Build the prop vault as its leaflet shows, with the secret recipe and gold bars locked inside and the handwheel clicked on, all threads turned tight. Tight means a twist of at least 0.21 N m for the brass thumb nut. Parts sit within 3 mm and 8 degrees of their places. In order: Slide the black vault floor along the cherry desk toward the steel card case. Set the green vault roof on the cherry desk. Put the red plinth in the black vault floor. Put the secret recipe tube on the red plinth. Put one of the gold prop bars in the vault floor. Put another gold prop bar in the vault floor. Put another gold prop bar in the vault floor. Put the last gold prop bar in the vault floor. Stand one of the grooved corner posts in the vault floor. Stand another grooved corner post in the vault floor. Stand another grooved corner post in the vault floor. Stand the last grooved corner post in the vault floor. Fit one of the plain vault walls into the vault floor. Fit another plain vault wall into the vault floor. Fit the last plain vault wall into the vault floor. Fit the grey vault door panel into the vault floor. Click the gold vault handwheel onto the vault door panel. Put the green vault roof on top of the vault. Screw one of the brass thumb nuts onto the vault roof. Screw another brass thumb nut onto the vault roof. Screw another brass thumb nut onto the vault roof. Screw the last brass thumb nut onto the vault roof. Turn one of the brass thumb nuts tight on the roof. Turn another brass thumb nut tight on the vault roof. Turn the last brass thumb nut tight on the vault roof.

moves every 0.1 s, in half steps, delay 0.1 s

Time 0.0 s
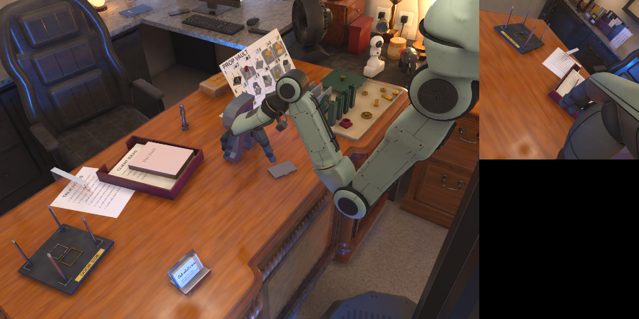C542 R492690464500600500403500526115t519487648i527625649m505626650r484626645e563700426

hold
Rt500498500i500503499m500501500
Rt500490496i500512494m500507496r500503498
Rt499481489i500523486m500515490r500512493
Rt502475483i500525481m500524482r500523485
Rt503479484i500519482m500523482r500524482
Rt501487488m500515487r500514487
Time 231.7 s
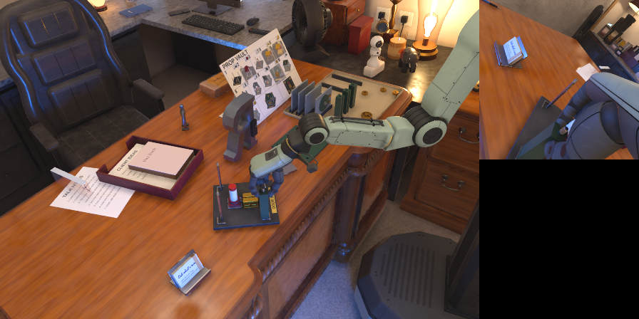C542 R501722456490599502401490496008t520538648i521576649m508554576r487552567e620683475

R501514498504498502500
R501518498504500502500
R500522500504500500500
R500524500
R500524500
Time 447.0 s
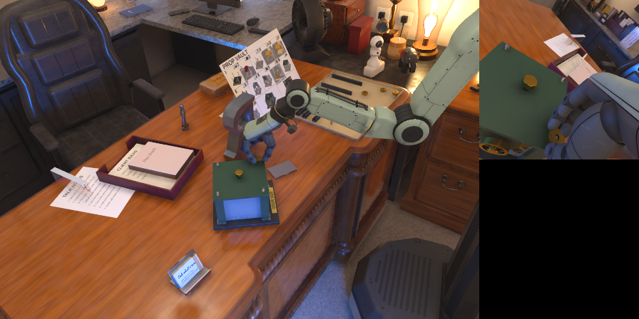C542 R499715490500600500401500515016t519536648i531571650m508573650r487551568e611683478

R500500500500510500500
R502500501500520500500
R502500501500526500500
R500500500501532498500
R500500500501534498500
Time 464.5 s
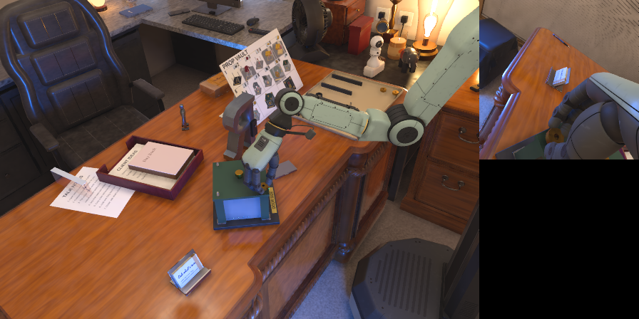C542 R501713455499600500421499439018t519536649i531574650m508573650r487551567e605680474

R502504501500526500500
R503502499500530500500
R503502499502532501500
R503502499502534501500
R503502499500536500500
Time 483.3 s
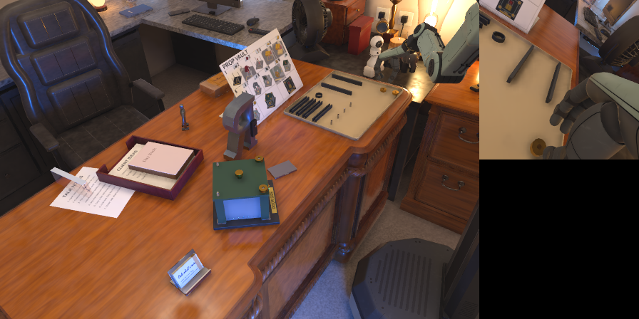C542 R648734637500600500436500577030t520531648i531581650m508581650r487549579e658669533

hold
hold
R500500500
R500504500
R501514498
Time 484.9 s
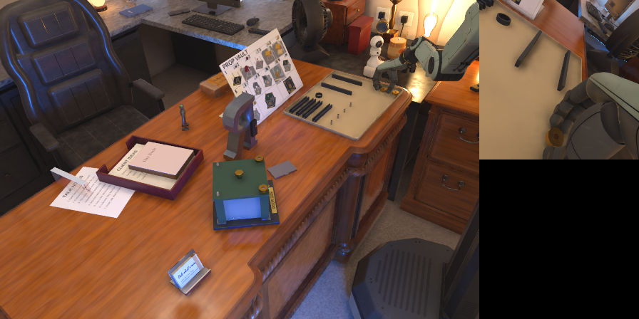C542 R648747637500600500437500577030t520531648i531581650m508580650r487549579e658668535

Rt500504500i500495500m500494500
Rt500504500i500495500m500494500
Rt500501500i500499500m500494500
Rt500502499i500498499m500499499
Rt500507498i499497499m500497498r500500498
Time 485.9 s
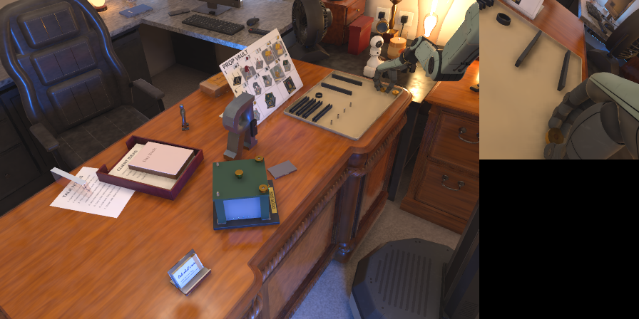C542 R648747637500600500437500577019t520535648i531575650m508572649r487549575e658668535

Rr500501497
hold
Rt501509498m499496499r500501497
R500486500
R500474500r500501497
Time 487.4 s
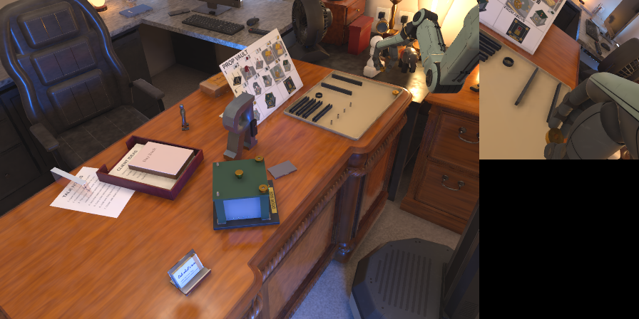C542 R640714628500600501432499573018t520536648i531574650m508572650r487552567e654674525

R431458431497484501500
R428466427497484501500
R427476424497482501500
R425482423497482501500
R424490422497482501500
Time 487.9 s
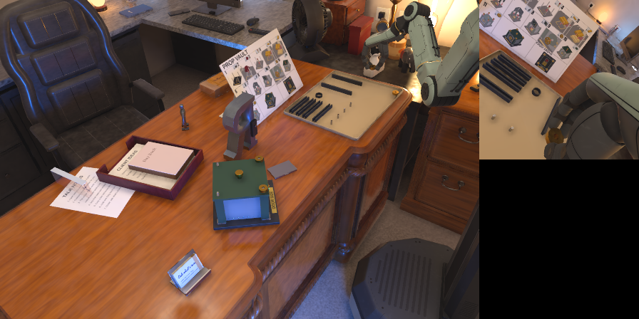C542 R621703610500600501422500563018t520536648i531574650m508572650r487552567e648680515

R424494422497482501500
R424498422497484501500
R424500422497484501500
R425500423497482501500
R424500422499482502500
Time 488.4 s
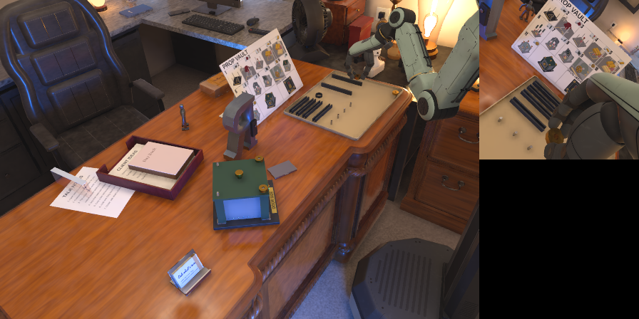C542 R601701589501600500413500550018t520536648i531574650m508572650r487552567e642684503

R424500422499482502500
R425502423497482501500
R425502423497482501500
R425500423499484502500
R425500423499484502500
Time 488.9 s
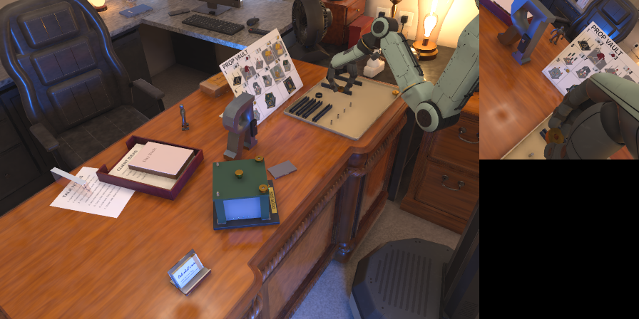C542 R580702568501600500406501535018t520536648i531574650m508572650r487552567e638687494

R426500422499482502500
R425500423499482502500
R425500423499484502500
R424500422497484501500
R425500423497482501500
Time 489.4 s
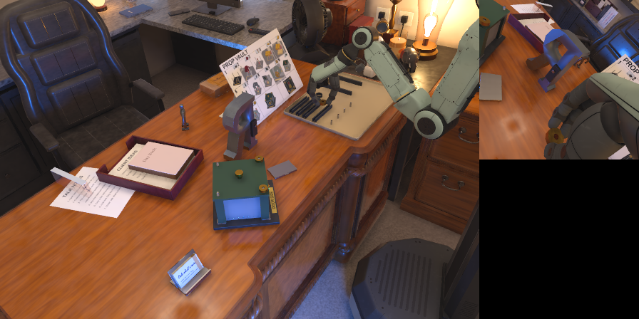C542 R559701547501600500402501520018t520536648i531574650m508572650r487552567e635687488

R425500423499482502500
R424498425498484504500
R424498425498484504500
R425500423499484502500
R425500423499482502500
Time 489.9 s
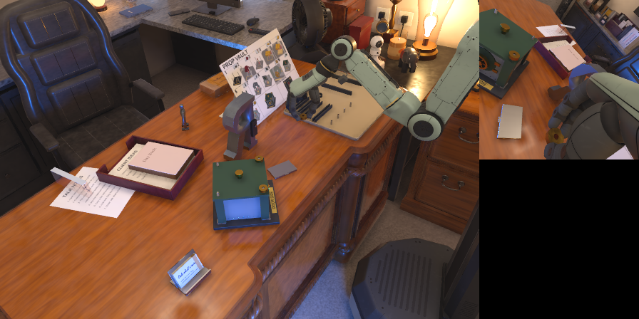C542 R540701528501600500400501506018t520536648i531574650m508572650r487552567e628687486

R423500424499482502500
R423500424497484501500
R425498423497484501500
R425498423499484502500
R424498425499482502500
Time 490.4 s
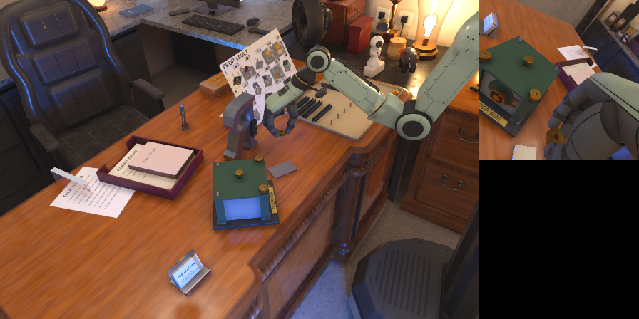C542 R518702505502600499401502488018t520536648i531574650m508572650r487552567e616684485

R424500425499482502500
R426500426499484502500
R428500427499484502500
R431502431498484504500
R432502432498486504500
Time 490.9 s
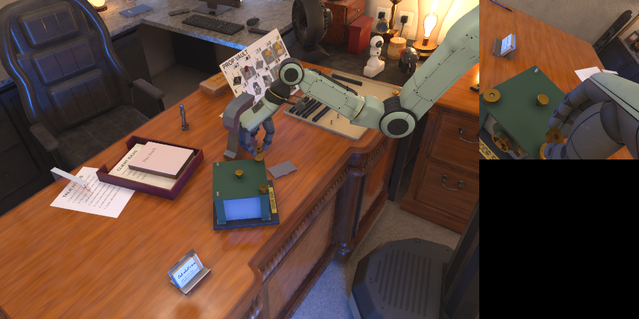C542 R497702485502600500404502472018t520536648i531574650m508572650r487552567e601678482

R435504435499486502500
R436504438499486502500
R439506440499488502500
R443508442499488502500
R445512446499488502500
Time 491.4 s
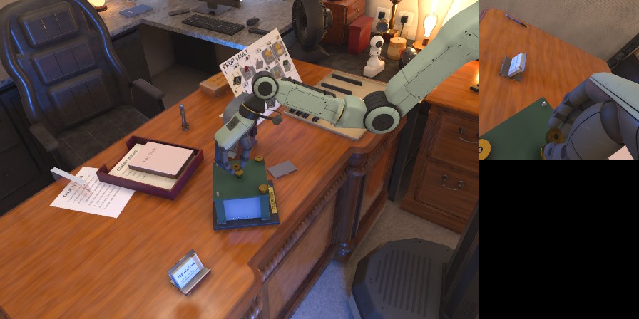C542 R480703467503600500408502460018t520536648i531574650m508572650r487552567e586669478

R449516452498490504500
R455520457498490504500
R469522469
R482522483501496503500
R491514495
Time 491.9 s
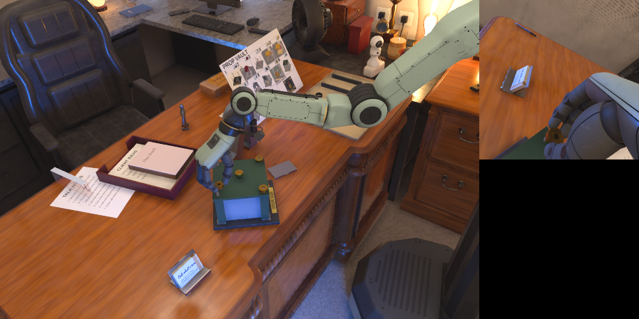C542 R467708454502600499413502451018t520536648i531574650m508572650r487552567e576660473

R497504501499500502500
hold
hold
R499506502499502502500
R499512502
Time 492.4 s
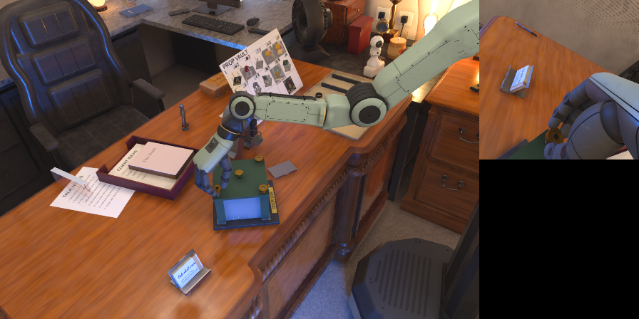C542 R466710454501600499413501451018t520536648i531574650m508572650r487552567e575659473

R499512502499506502500
R499508502499510502500
R502508501500516500500
R500508500500522500500
R500506500500526500500
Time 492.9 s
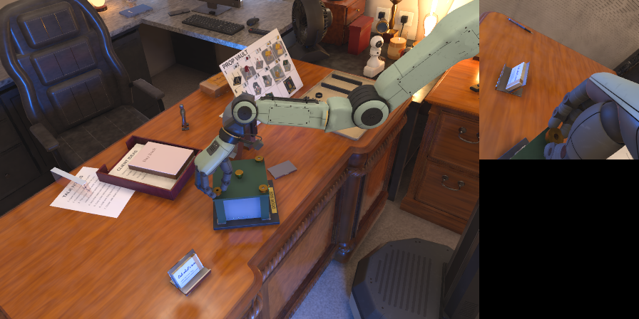C542 R466713454500600498409500458018t520536648i531574650m508572650r487552567e577661472

R502502501500530500500
R502502501502532501500
R502502501502534501500
R502502501500534500500
R502502501501534498500
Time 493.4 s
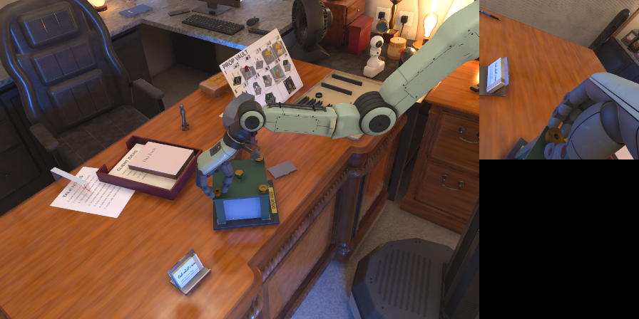C542 R466714454499600498401499485018t519536648i531574650m508572650r487552567e581665469

R502502501501530498500
R502502501502522501500
R502502501502512501500
hold
hold
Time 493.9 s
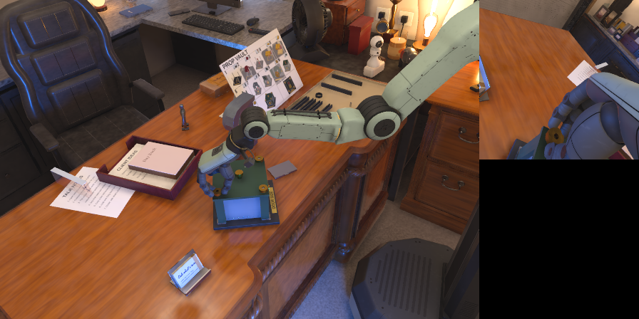C542 R466714454499600499400499509018t519536648i531574650m508572650r487552567e582666466

R496502500501500498500t501509498i499494498m500497499
R490502497504500497500t500503500i500498500m500499500
R486502497t500501500i500501500m500501500
R481502492t500501499
R475502484500498500500t501502499i500503500m500502500
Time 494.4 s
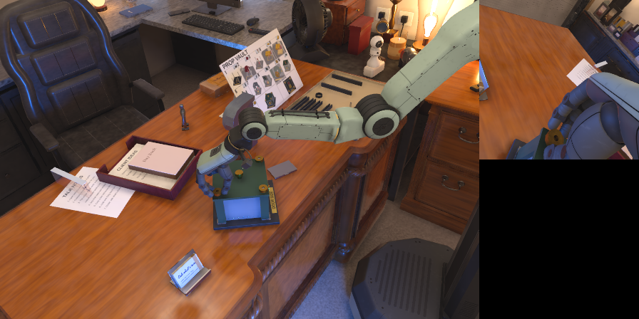C542 R465714454500600500400500510020t519533649i531573650m508571650r487552567e580664465

R468500476499496502500t502504499i500503500m500502500
R460500481499494502500t503506499i500504500m500504500
R454500493501494503500t501506498i500508500m500509500r500499504
R457498517501494503500t499503498i500509500m500511500r500498506
R470496538r500499506
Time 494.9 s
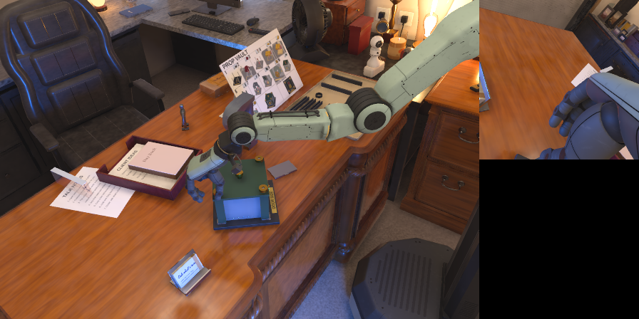C542 R457714450501600500400501506032t522527649i531579650m508577650r487551568e572656463

R498496546499496502500t497496500i500503500r500499507
R520498543499494502500t495494501r500499506
R537502524500494500500t495492501r500499505
R543504500500494500500t496491501r500499503
R536502476500494500500t499493501
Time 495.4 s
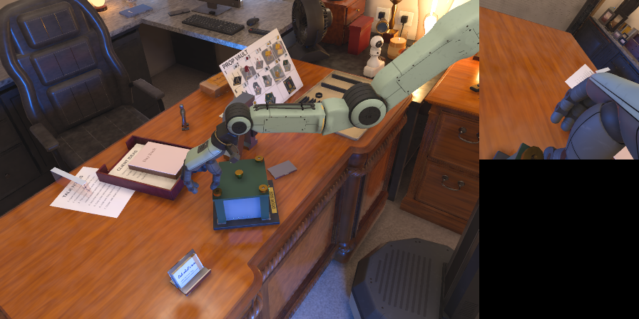C542 R457714459500600500400500503038t518528648i531586650m508585650r487549578e574658468

R522500464500494500500
R503498461500494500500t502499501
R486500463t503502500
R470498475500496500500t503504500
R461498488500494500500t503507500
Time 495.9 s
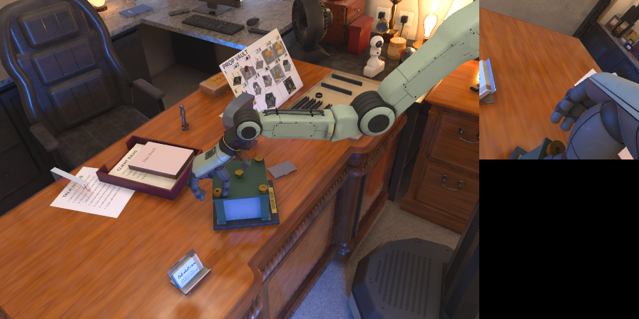C542 R461714451500600500400500498048t517518649i531586650m508585650r487548579e577661465

R458498511500494500500t502509499
R466498534500496500500t499510499
R490498549499496502500t496508499
R515500551499496502500t493503499
R537504533500494500500t493499500
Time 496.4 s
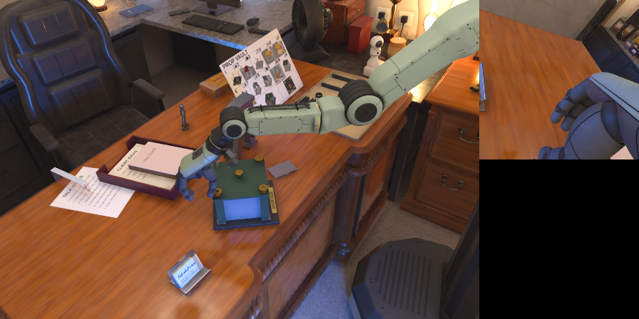C542 R453714454500600500400500494036t525530648i531586650m508585650r487548579e569653467

R545504509500494500500t494494501
R538502484500494500500t497493501
R525502466t500493501
R508502459501496498500t503496500
R492502459501494498500t506498500
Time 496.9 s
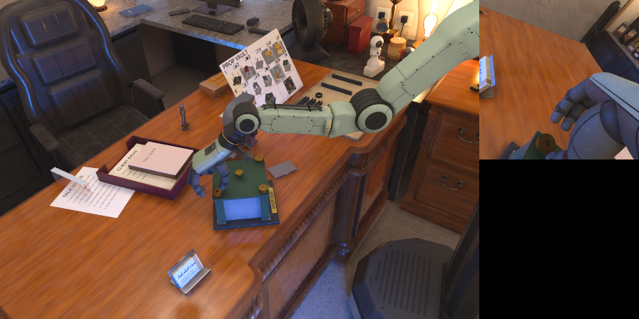C542 R462714455499600500401499490042t513524648i531586650m508585650r487548579e578662468

R472500467t507502500
R459498483500496500500t506506500
R458498507499496502500t504509500
R463498530499496502500t500510500
R486498547499496502500t497508499
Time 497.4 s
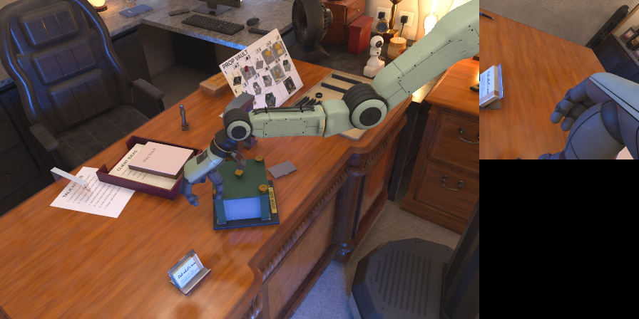C542 R456714448500600501401500485046t524520649i531586650m508585650r487548579e570654465

R508498552500494500500t493504499
R533502536500494500500t492499500
R544504515500494500500t494494501
R542504489t497492501
R530502470500496500500t500492501
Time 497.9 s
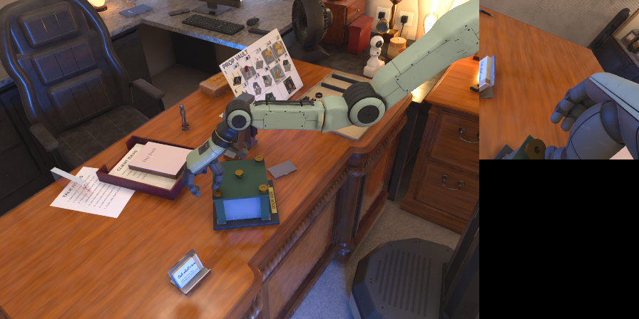C542 R459714457500600500402500481034t517532648i531586650m508585650r487548579e574658470

R513502459500494500500t503493501
R494502456501494498500t505497501
R475500466499496497500t507501501
R461498479498496499500t506505500
R458498502499496502500t503508499
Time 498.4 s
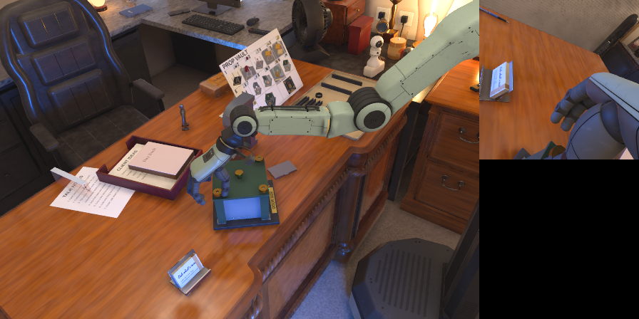C542 R461714448501600500403501477050t518517649i531586650m508585650r487548579e574658467

R462498525501496503500t500510499
R481498544499496502500t496508499
R503498554500496500500t492504499
R527502542500494500500t491498500
R541504520500494500500t493493501
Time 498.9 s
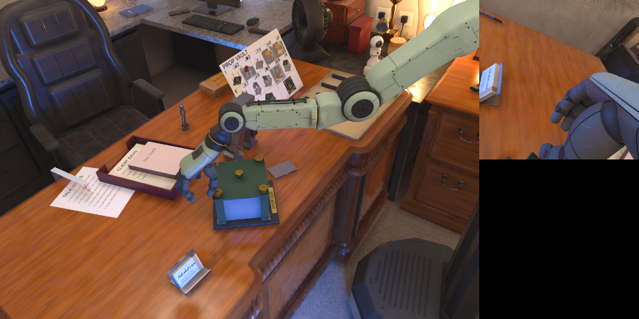C542 R454714454500600500404500473033t524533647i531586650m508585650r487548579e568651470

R544504494500494500500t496491502
R535502473t499491501
R516500461500496500500t502495501
R499502456501494498500t505498500
R478500465t505501500
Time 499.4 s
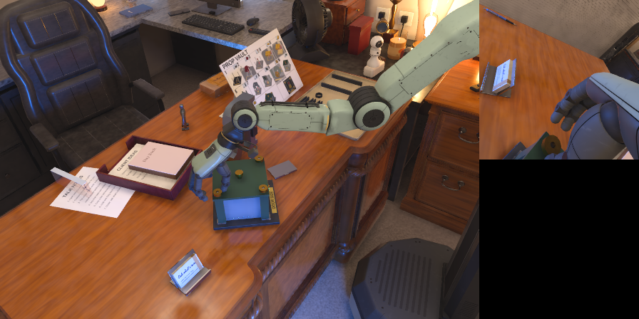C542 R463714452500600500405500469045t514521649i531586650m508585650r487548579e576660470

R462498477500496500500t505505500
R457498500499494502500t503508500
R459498521t499510499
R477498542500496500500t495509499
R497500555500494500500t491507499
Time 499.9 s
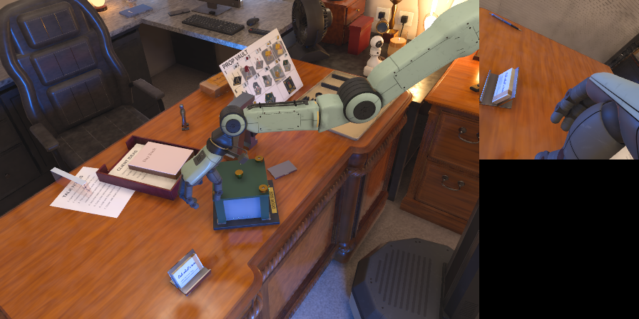C542 R455714447500600500406500465045t529521649i531586650m508585650r487548579e567650468

R522500548t489500500
R540502526500496500500t492495500
R544502499500494500500t495492501
R536502476500494500500t499493501
R519502460500494500500t502495501
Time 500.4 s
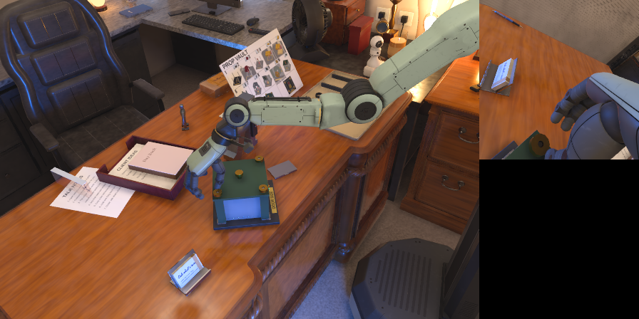C542 R461714455500600500408500461038t515528648i531586650m508585650r487548579e573657472

R502502458t504498501
R483500464500496500500t506502500
R467500473500494500500t506506500
R455498494t504509499
R455498516500496500500t500511499
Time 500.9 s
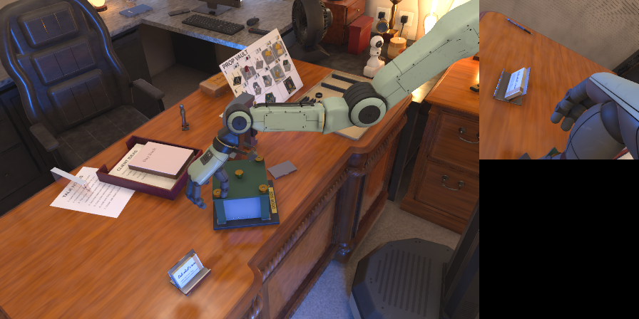C542 R461715446500600500410500456050t521516649i531586650m508585650r487548579e571655468

R472498539t496509499
R491498554501496503500t491509499
R517500548499494502500t491501500
R537502532500494500500t493495500
R547502505500494500500t496492501
